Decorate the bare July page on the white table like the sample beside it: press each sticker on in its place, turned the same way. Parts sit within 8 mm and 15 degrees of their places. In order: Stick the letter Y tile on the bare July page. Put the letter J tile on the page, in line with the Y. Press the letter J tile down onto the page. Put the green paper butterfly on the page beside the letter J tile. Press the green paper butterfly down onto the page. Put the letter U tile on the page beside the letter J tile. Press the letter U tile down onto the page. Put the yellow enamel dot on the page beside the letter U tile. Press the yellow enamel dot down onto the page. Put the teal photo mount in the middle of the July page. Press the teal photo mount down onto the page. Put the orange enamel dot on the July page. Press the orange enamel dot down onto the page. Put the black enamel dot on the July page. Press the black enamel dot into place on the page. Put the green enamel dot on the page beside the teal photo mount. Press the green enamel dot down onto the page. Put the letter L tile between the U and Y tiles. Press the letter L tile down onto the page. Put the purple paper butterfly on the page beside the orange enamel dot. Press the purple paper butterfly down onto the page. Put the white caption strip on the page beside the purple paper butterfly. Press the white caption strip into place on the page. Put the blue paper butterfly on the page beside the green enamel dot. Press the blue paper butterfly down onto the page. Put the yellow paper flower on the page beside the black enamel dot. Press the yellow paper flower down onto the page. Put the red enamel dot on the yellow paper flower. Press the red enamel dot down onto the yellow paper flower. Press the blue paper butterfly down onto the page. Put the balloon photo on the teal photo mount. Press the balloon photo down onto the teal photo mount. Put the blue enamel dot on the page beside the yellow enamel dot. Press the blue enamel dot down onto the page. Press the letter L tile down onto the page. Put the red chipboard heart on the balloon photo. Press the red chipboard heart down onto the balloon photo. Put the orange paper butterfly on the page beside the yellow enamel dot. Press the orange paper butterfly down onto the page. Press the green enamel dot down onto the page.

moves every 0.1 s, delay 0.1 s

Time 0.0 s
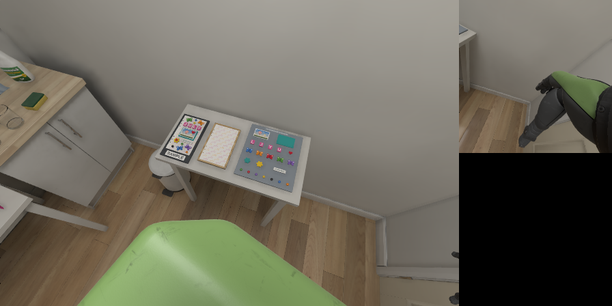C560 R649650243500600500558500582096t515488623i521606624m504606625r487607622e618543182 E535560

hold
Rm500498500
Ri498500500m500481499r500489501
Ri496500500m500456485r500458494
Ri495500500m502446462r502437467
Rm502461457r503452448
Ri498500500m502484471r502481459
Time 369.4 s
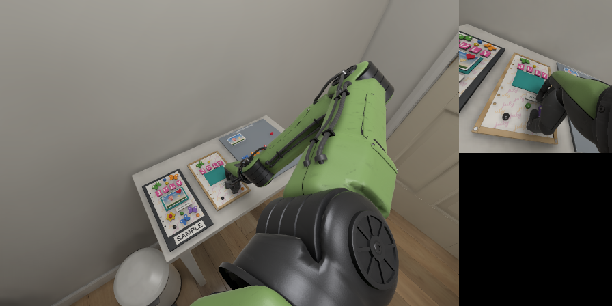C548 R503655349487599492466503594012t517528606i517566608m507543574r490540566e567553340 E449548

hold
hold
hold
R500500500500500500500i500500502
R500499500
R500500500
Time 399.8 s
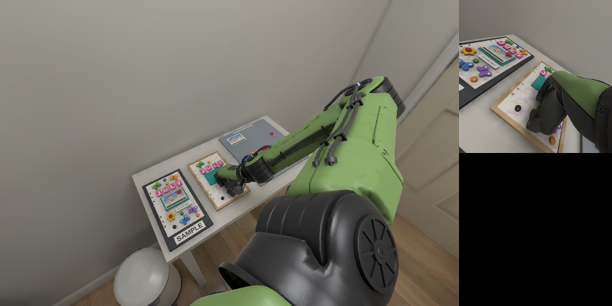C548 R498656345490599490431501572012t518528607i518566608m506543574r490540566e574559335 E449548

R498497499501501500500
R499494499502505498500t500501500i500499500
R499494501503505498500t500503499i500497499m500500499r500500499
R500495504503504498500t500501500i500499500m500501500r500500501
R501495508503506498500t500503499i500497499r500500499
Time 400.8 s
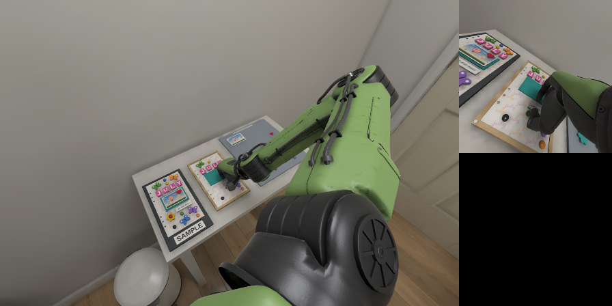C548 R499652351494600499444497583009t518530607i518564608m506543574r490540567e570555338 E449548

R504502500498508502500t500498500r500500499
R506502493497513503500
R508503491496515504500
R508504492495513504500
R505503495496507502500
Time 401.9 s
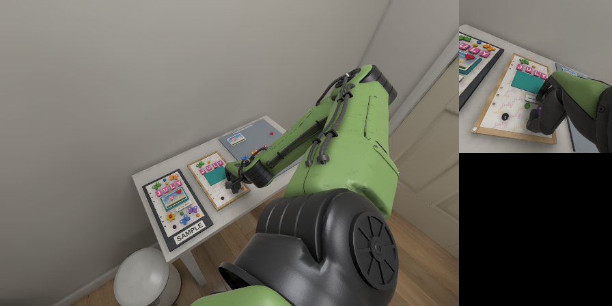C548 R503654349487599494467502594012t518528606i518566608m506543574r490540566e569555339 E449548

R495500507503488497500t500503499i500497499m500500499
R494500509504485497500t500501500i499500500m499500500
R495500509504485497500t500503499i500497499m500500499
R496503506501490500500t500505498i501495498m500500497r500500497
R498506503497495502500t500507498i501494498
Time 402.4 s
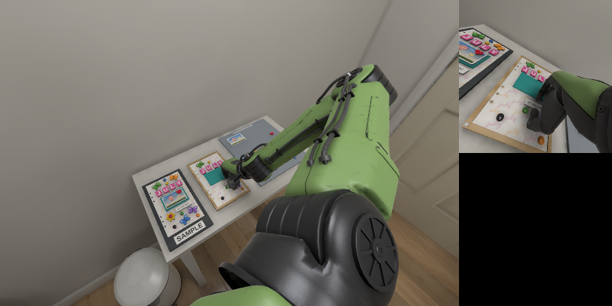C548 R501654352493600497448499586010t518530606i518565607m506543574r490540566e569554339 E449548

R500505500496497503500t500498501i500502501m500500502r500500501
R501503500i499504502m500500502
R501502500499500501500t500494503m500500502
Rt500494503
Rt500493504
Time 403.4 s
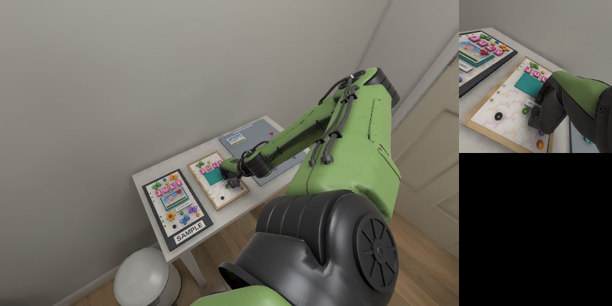C548 R500656353490599492444501583002t517534604i518560608m506543574r490540566e571556338 E449548

Rt500502502i500499500
Ri500500499
Rt500501502
Rt500501503
Rt500501503
Rt500501502
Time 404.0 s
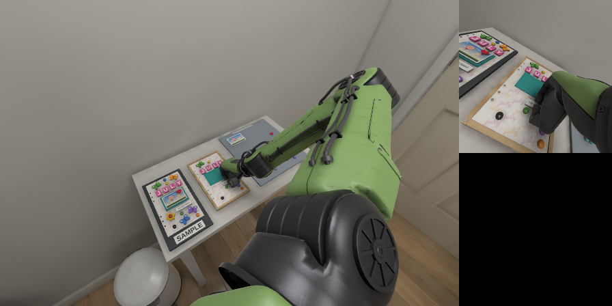C548 R500656353490599492444501583000t517538604i518560608m506543574r490540566e570556338 E449548

Rt500501502
Rt500496502
Rt501498501i501497499m500500499r500500499
Rt501500501i501496498m500500497r500500497
R501498500502502498500t500500501m500500497
R501494499504503497500t500501501i500496498m500500497r500500497
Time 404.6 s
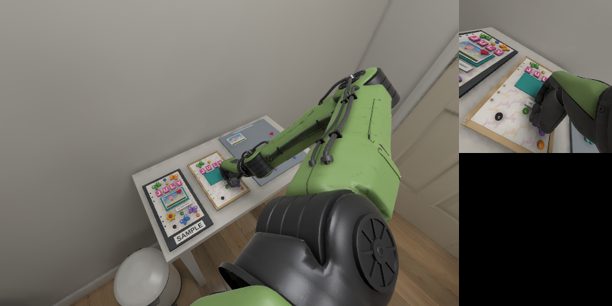C548 R500656353490599492444501583000t518539603i519558607m506543572r490540564e570555339 E449548

R499496499t500502500i500496499m500500497r500500497
R497499499499499501500t500503499i500496499m500500497r500500497
Rt500500502i500500502m500500505r500500505
R499501500499499501500t499501502i500498502
Rt499502502i500497502
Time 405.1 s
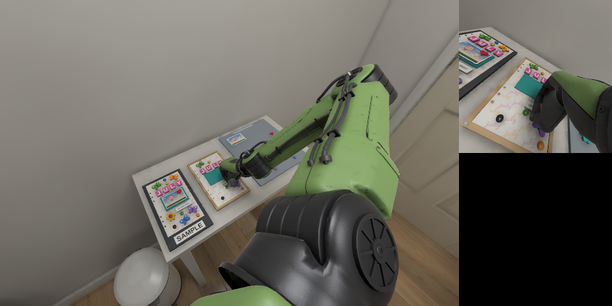C548 R500655353491599494445500583000t518541605i519554607m507543571r490540564e569554339 E449548

Rt500501499i500498499r500500501
Rt501505497i501495497m500500499r500500498
R500499500t501502498i501498498
R500498500502501499500t500495500i499505500m500501500r500500499
R500497499t500489501i498512500r500500501
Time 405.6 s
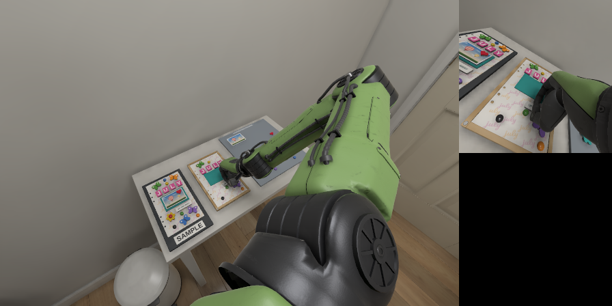C548 R500655353491600495445500583000t518540606i519554607m507543573r490540564e570555338 E449548

R500498499501501499500t500490499i498512500m500500501r500500502
R502498497500506500500t500491500
R505499493499512502500
R507499490498515503500
R508500490497516502500
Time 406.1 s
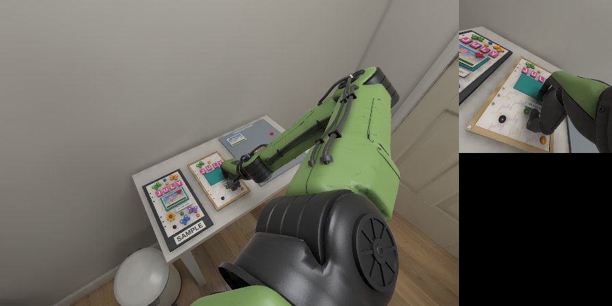C548 R501654350489599495458499591012t518528606i517566608m507543574r490540566e571556338 E449548

R505501494497511501500
R501502498
R500501500499500500500
hold
hold
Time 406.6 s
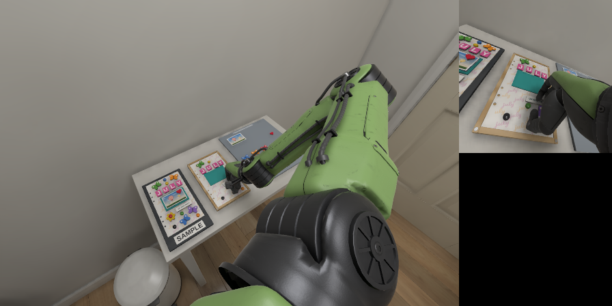C548 R503654348487599494467502594012t518528606i517566608m507543574r490540566e568554339 E449548

R500499500
R500493500e501493500
R500485500e501485500
R500478499e500480500
R500476499e500478500
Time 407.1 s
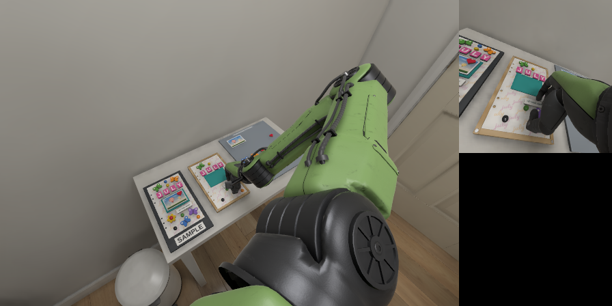C548 R502654348487599493467502594012t518528606i517566608m507543574r490540566e568554339 E449548

R501478500e501478499
R501483501e501483499
hold
hold
hold
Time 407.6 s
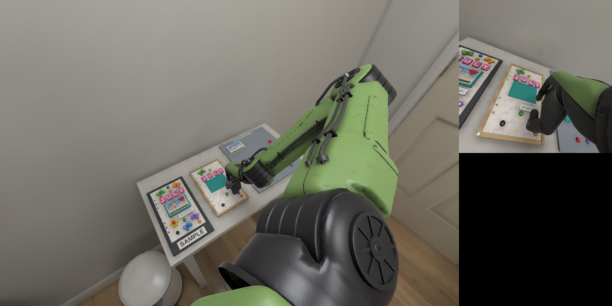C548 R503655349487599493467502594012t518528606i517566608m507543574r490540566e569554339 E449548

hold
hold
R501499500501498499500
R502499501503496497500
R504502503504493495500
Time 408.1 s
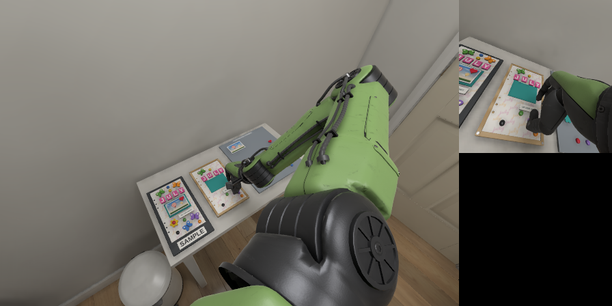C548 R503655349489599495464501593012t518528606i517566608m507543574r490540566e570555338 E449548

R506506505504489493500
R508510507503486493500
R510513508502485493500
R511515507502484494500
R512516507501483495500
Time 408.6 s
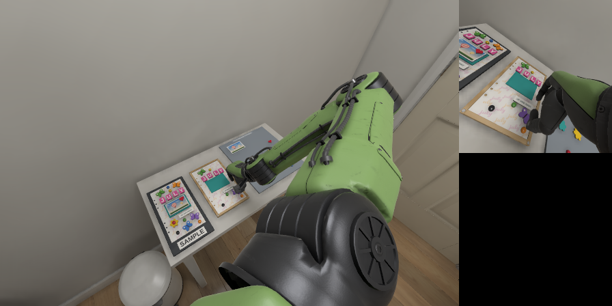C548 R509660353503600499441502581012t518528606i517566608m507543574r490540566e573558336 E449548

R511515506500485496500
R510513504499488498500
R507509503499492500500
R505505502499496500500
R502502500499498500500
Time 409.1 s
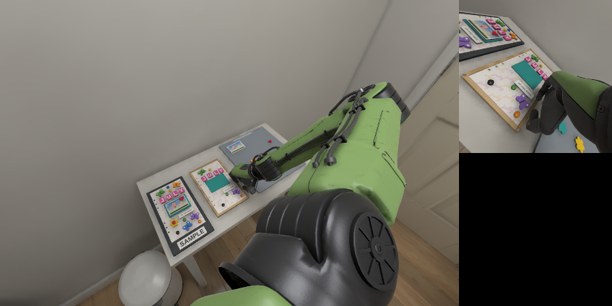C548 R513666355506600499427505568012t518528606i517566608m507543574r490540566e576561333 E449548

R500501500
hold
hold
R500503500497499504500
R500506500494497507500
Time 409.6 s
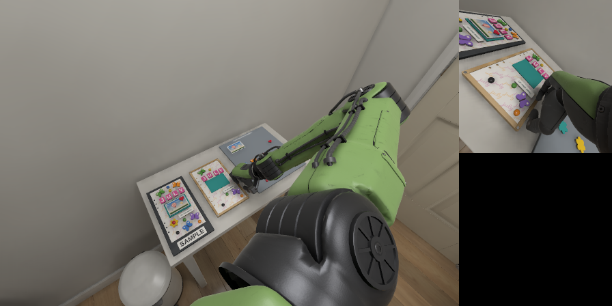C548 R513667355505600498426505567012t518528606i517566608m507543574r490540566e576561334 E449548

R501505500496497507500
R500504500499497506500
R498502499501498504500
R498500498501499502500
R497500498501500502500
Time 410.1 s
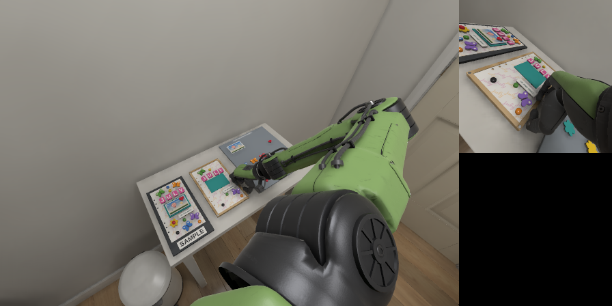C548 R513669354495600494423500563012t518528606i517566608m507543574r490540566e581566328 E449548

hold
R498500499
R498500498501500501500
hold
hold
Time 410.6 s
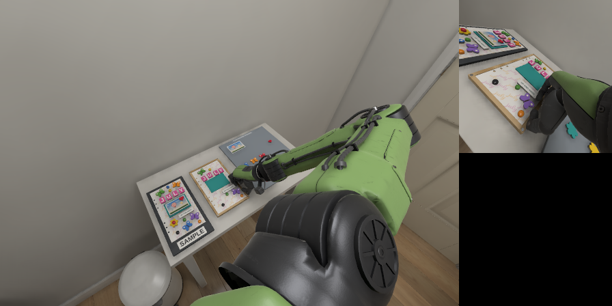C548 R512669354493600495423497563012t518528606i517566608m507543574r490540566e583569326 E449548

hold
hold
R499500499500500501500
hold
hold
hold
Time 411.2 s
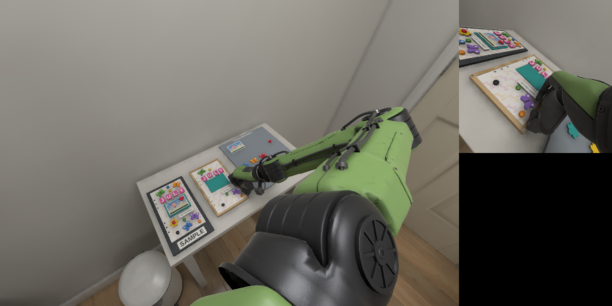C548 R512669354492600495423497563012t518528606i517566608m507543574r490540566e583569326 E449548

R501500501500500499500
R502499502499500498500
R501496501499503495500
R499492499499506492500
R496491498501507493500
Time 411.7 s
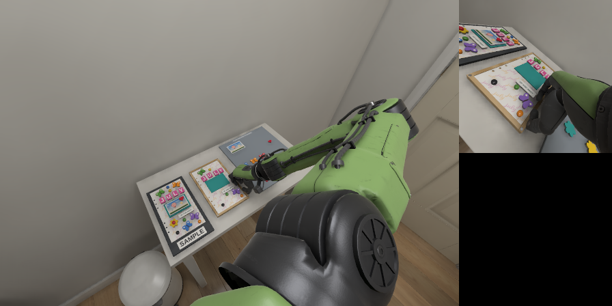C548 R512667354499600494426503567012t518528606i517566608m507543574r490540566e579563331 E449548

R494491498502506496500
R492488497503509498500
R491484495504512499500
R489481494504514501500
R489480493503516502500
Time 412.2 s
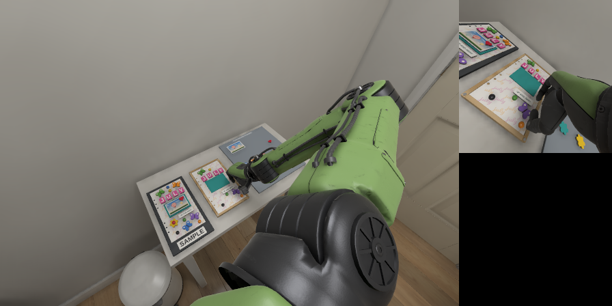C548 R508660352501600500440501580012t518528606i517566608m507543574r490540566e575560334 E449548

R491480493501516504500
R492482492500516505500
R494485493500514506500
R495490494499512506500
R496495496497509506500
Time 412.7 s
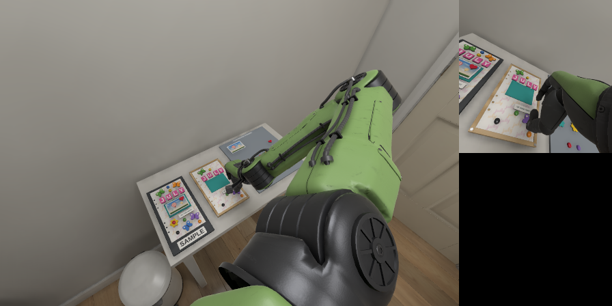C548 R504652349493600501463496593012t518528606i517566608m507543574r490540566e572556337 E449548

R498499497497505504500
R499501498498502502500
hold
R500500500500500500500
hold
hold
